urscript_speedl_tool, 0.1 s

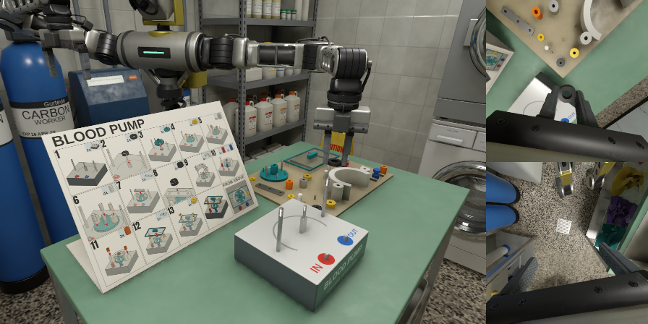R -505 126 918, 0 100 0, 96 0 -29, 110. L 213 269 640, 0 100 0, 97 0 -26, 29. Base. Camera 440, 0 40 92, 100 -1 0

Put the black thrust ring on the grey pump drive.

speedl(in_tool([0.000, 0.000, 0.000, 0.00, 0.00, 0.00]), a=5) # right
rq_move(0) # right
speedl(in_tool([-0.213, -0.081, -0.060, 0.00, 0.00, 0.00]), a=5) # left
rq_move(255) # left
set_base([0.000, 0.000, 0.00])
